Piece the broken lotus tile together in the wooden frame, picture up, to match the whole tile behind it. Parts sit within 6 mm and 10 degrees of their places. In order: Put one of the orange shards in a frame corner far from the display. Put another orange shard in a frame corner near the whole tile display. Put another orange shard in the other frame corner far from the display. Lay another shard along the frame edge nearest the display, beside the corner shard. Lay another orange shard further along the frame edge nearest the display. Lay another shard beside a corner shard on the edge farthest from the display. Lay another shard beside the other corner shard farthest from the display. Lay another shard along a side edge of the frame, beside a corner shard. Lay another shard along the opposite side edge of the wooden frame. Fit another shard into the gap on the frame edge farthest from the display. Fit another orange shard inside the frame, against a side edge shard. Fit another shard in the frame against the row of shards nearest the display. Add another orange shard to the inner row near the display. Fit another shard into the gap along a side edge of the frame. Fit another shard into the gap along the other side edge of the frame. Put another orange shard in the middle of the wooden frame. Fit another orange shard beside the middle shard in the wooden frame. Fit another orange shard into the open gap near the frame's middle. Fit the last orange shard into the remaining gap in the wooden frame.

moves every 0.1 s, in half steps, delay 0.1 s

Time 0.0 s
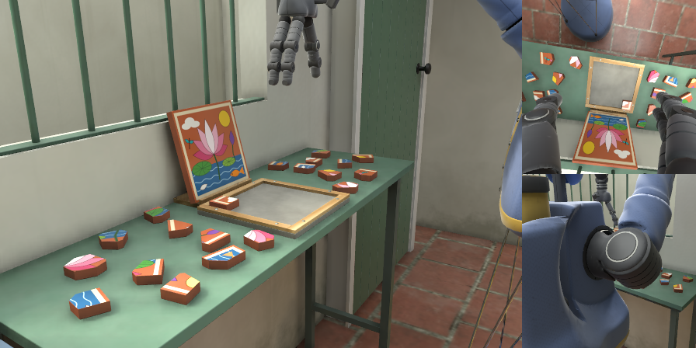C517 R518521506500600500451500413152t500408677i515590678m485590678e600421581

R501498498
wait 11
R502500496e492498503
Re489494504
Re489492506
Re488494508
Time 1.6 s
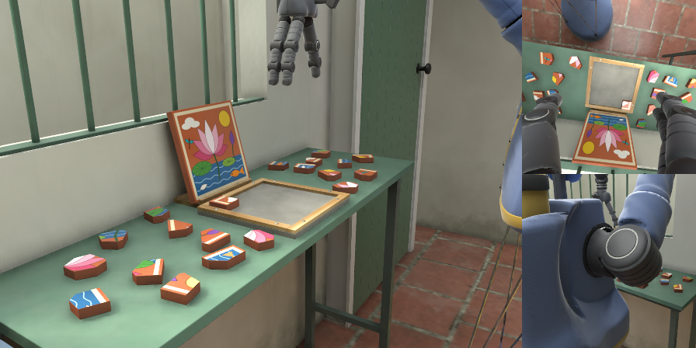C517 R518521506500600500451500413152t500408677i515590678m485590678e599420582

Re485492509
Re485488509
Re483486508
Re483484510
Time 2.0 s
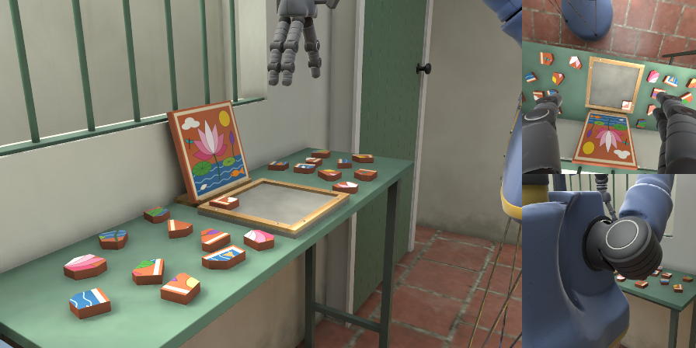C517 R518522506501600500451500413152t500408677i515590678m485590678e597417583

Re480484511
Re480482511
Re481482509
Re481482509
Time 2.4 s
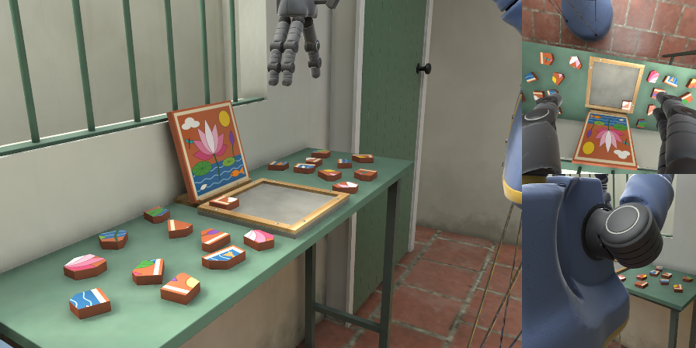C517 R518522506501600500451500413152t500408677i515590678m485590678e593413585

Re480484511
Re481482509
Re481482509
Re481482509
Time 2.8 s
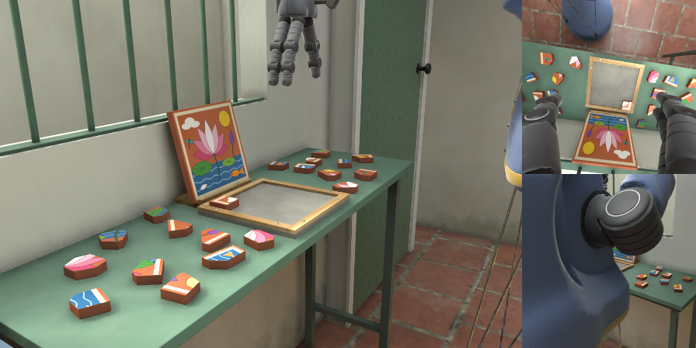C517 R518522506501600500451500413152t500408677i515590678m485590678e590409586

Re481482509
Re482482507
Re482484507
Re482484505
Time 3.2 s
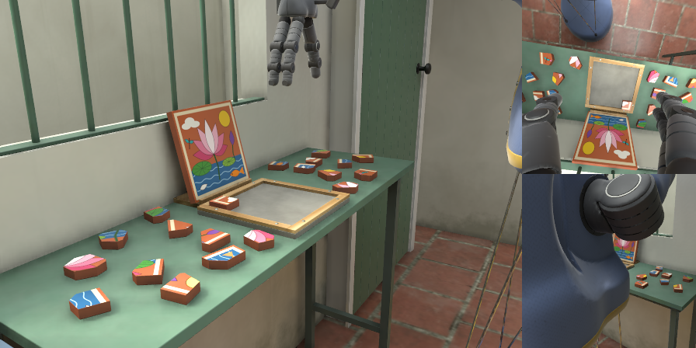C517 R518522506501600500451500413152t500408677i515590678m485590678e586404587

R501496498e482484505
Re482484505
Re482484505
Re483484503
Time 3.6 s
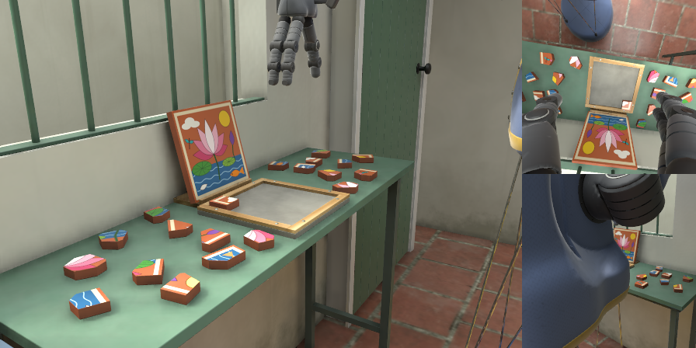C517 R518521506501600500451500413152t500408677i515590678m485590678e583400588

Re485486504
Re488490503
Re490494502
Re492494503
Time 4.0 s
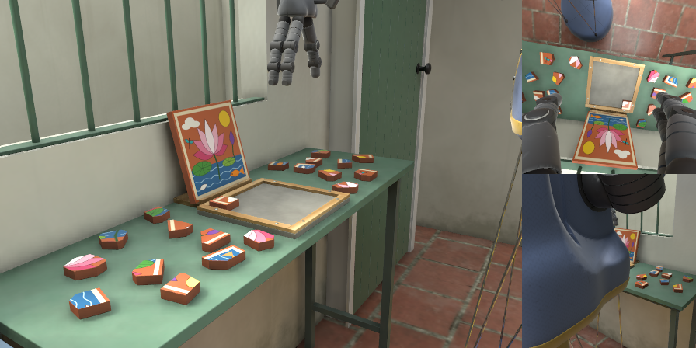C517 R518522506501600500451500413152t500408677i515590678m485590678e580397589

R502496496
hold
Re497500503
hold
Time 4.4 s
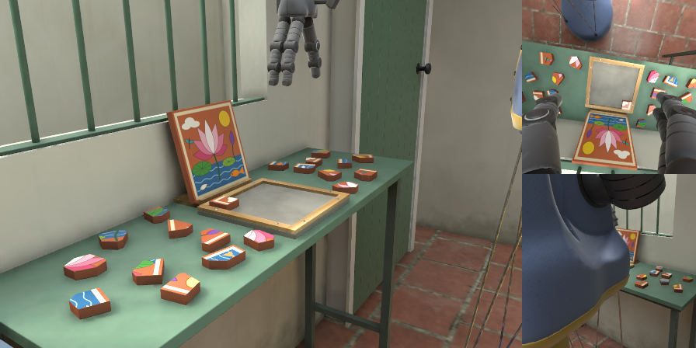C517 R518522506501600500451500413152t500408677i515590678m485590678e579396589

hold
R503498499
hold
hold
B500502504
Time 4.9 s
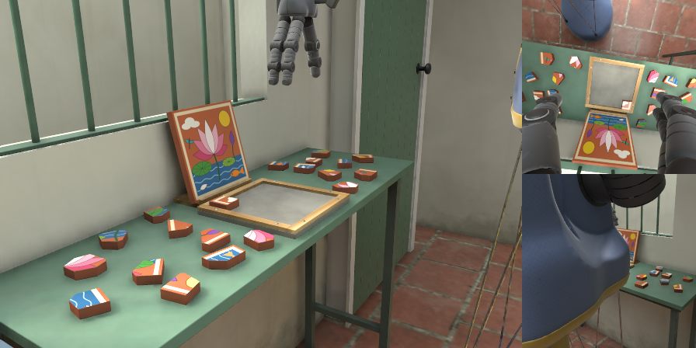C517 R518521506501600500451500413152t500408677i515590678m485590678e579395589

B499508514
B499517527
B498525541
B497532553
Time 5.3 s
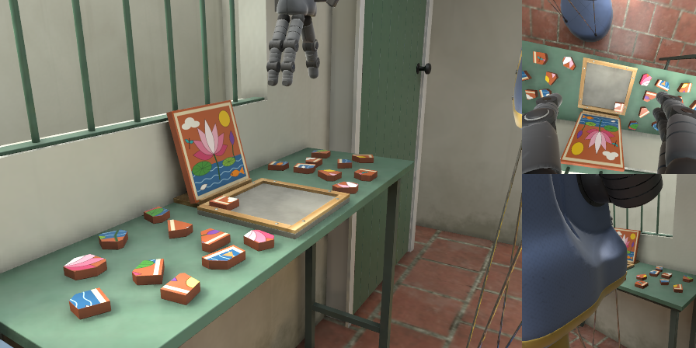C517 R516521494500600499456500410152t500408677i515590678m485590678e573395582

B496538564
B495543570
B494546576
B494547577
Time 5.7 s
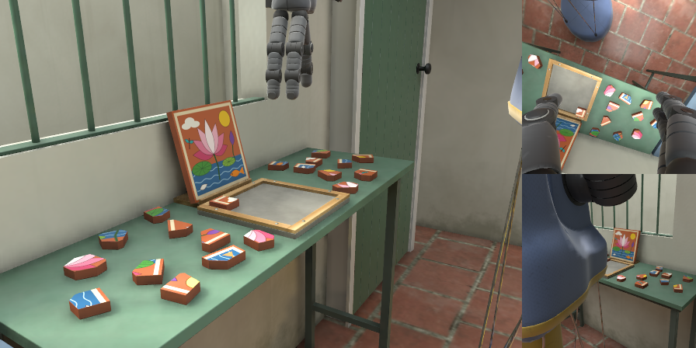C517 R512522453501600500471500404152t500408677i515590678m485590678e554395547

B494547578
B495544573
B495540568
B496535559
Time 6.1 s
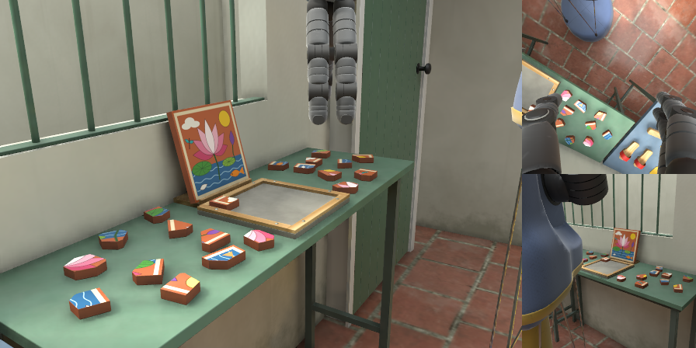C517 R520521393501600501495501400152t500408677i515590678m485590678e539395501

B497529548
B499521535
B499512520
hold
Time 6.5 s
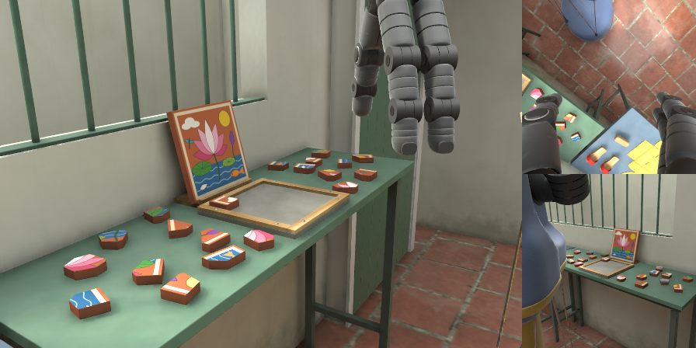C517 R530522363500600501508501400152t500408677i515590678m485590678e534395469

hold
hold
hold
hold
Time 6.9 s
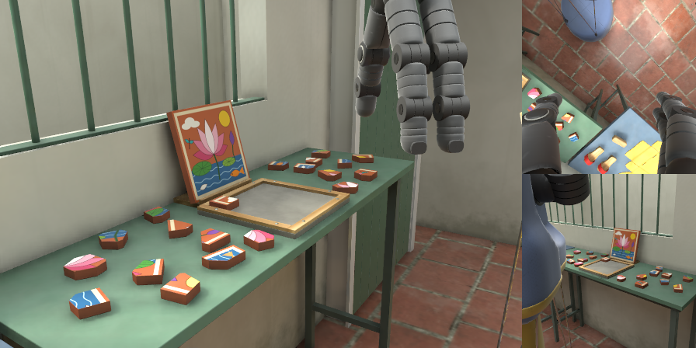C517 R530521363500600500508500400152t500408677i515590678m485590678e534395466

R499502502500498500500t500507500i500494500m500494500
R495508511500496500500t500512500i500488500m500488500
R488514521499494502500t500511500i500489500m500489500
R482520529499492502500t500509499i500490499m500490499
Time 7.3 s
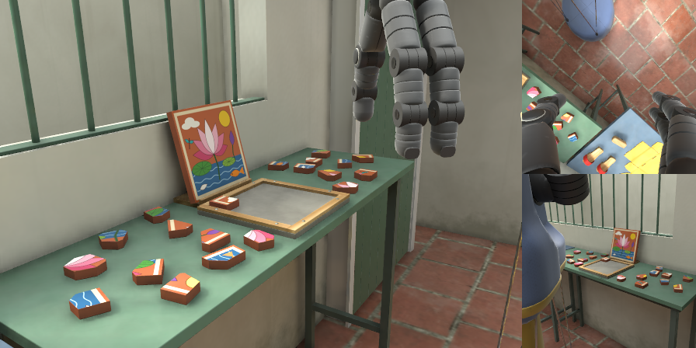C517 R529523365500600500510500401141t500417677i515581679m485581679e533396467

R477526536500490500500t500507499i500489499m500489499
R476530540500488500500t500506500i500489500m500489500
R475534541500486500500t500506500i500488500m500488500e487512529
R474534543500486500500t500507500i500487500m500487500
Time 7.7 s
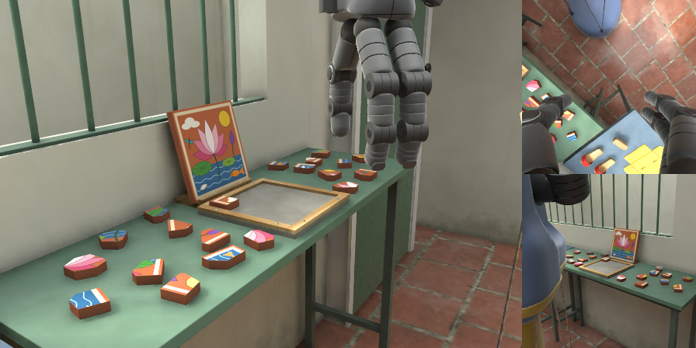C517 R524529373500600500518500402120t500426677i515568678m485568678e530398473

R475532541500486500500t500508500i500488500m500488500
R475532541502486501500t500508500i500488500m500488500
R474532543502486501500t500508500i500488499m500488499
R475532541499488502500t500509500i500488495m500488495
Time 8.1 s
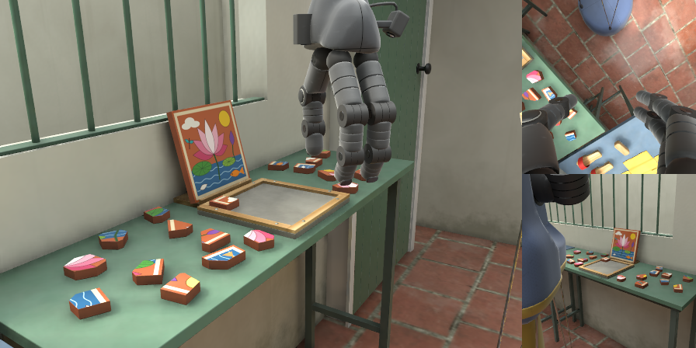C517 R518536382500600500528500404095t500435677i515553678m485553678e528400479

R473532541499488502500t500510500i500488489m500488489e487514529
R473532541500486500500t500510500i500486484m500486484e489512524
R476532540500486500500t500509500i500489487m500489487
R475534541502486501500t500512493i500496493m500496493
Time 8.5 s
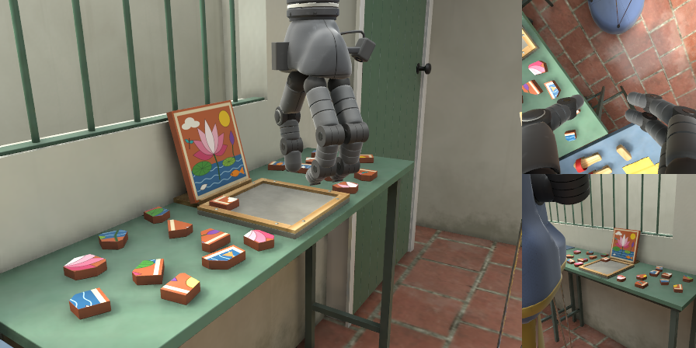C517 R512544391500600500538500407066t500447677i515535664m485535664e526403485

R475532541502486501500t500512488i500498498m500498498
R473530541500488500500t500512484
R475532541499488502500t500509490
R474532543499486502500t500505501i500496499m500496499e491516525
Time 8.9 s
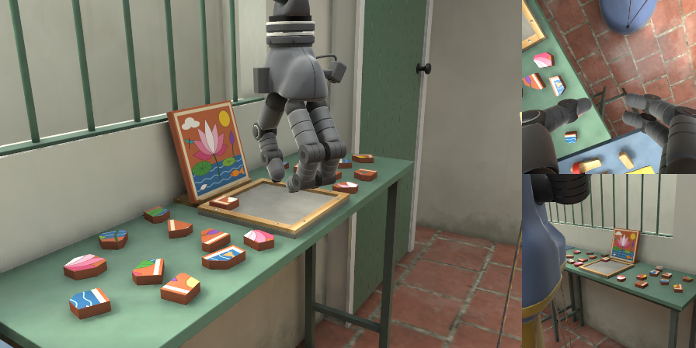C517 R506551400500600500546500411047t500463663i515532660m485532660e523406491

R475532541500486500500t500496505i500499500m500499500e493514521
R473530541500488500500t500500498
R473532541502488501500t500502495i500501500m500501500
R473532541501486503500t500506494i500496498m500496498
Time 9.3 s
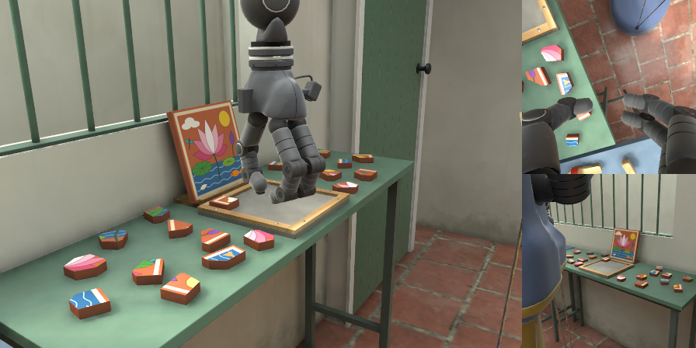C517 R500558409501600500555500416044t500464663i515531660m485531660e522409497

R475534541499486502500t500502497i500501500m500501500
R475532541500486500500t500502498i500499500m500499500e480550546
R474532543500486500500t500499500i500503501m500503501e480552544
R472532542502488501500e485542537
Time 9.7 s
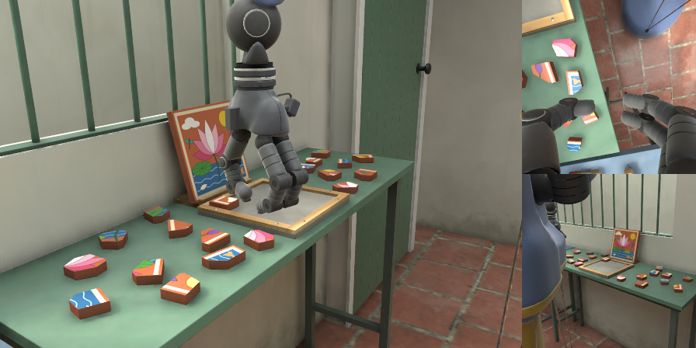C517 R495566418501600500563500422040t500468658i515530660m485530660e519415504

R474530539501488503500t500499500e486546542
R476532540499486502500e485554544
R475534541500486500500e487552544
R472532542500486500500e487560544
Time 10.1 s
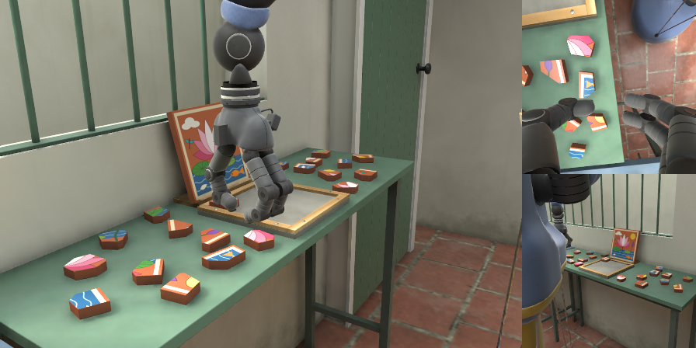C517 R489573428500600500570500429042t500467659i515532660m485532660e516424513

R474530539502488501500e490550537
R477530538501488503500
R481522529501490503500
R487518525500492500500
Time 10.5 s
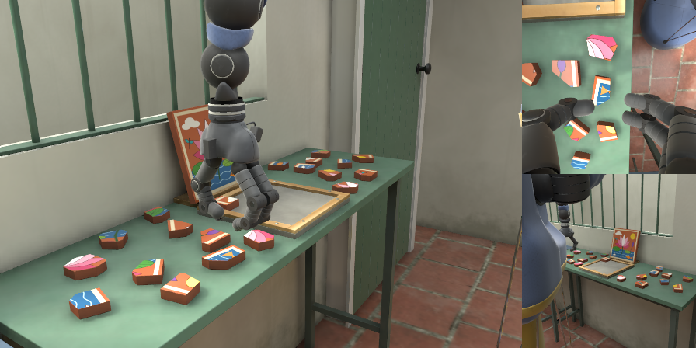C517 R483580436500600500577500436043t500467658i515532660m485532660e515433521

R491510516
R496506509500498500500
hold
hold
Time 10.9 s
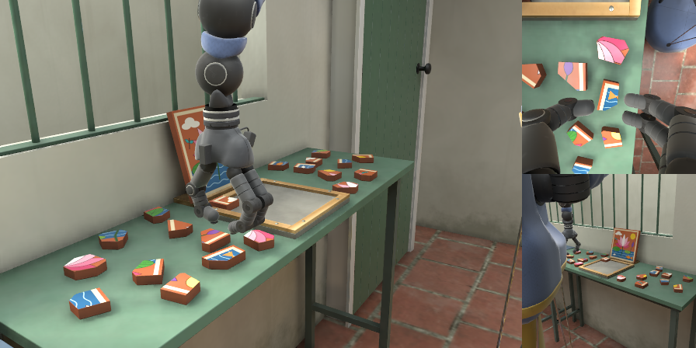C517 R481583440501600500579499438043t500467658i515532660m485532660e515435523

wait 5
R502496495
R502494495
hold
R503496497
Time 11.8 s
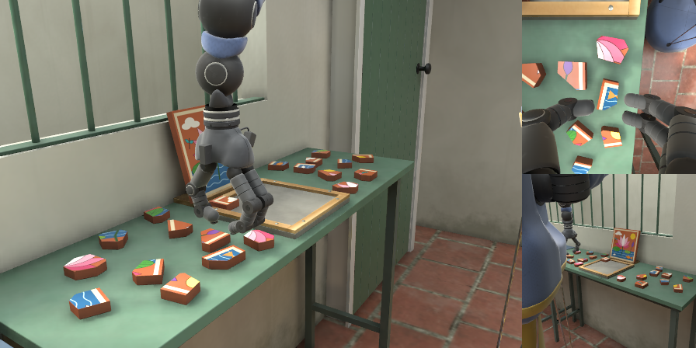C517 R481582439500600500578500438043t500467658i515532660m485532660e515435523

hold
R503498499
R499508497
R496522494501498503500
R495530491
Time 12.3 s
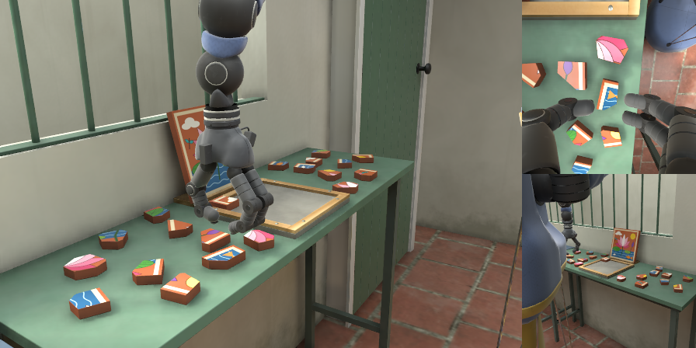C517 R481583439500600500578500438043t500467658i515532660m485532660e514435523

R498532495
R500532500e494524495
R504530502e494524495
R503526499e494528499
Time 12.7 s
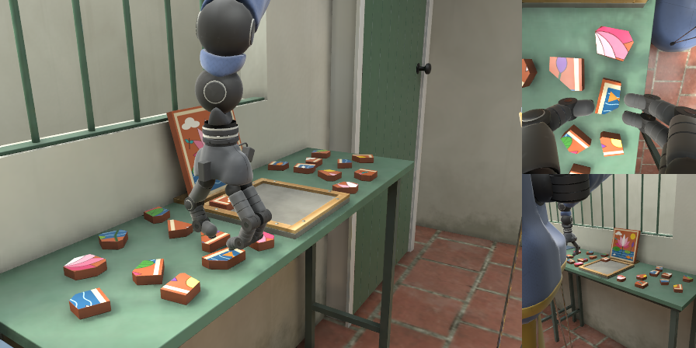C517 R480590438500600500579501439043t500467658i515532660m485532660e513440520

R502520496e494536508
R501514498e495536511
R501506498500502500500e497530516
Re498522510
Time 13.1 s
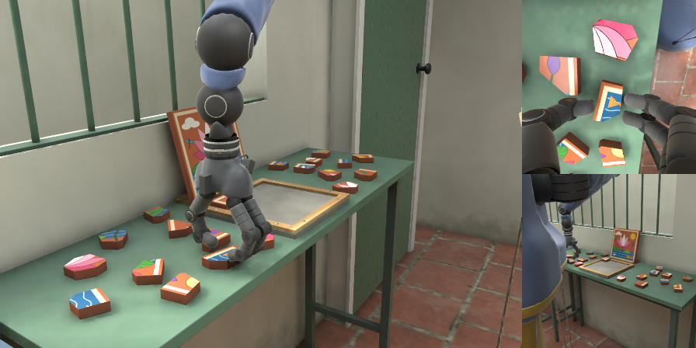C517 R480595438499600500579501439043t500467658i515532660m485532660e512445521

hold
R503496499
hold
hold
R501498498t500503500i500498500m500498500
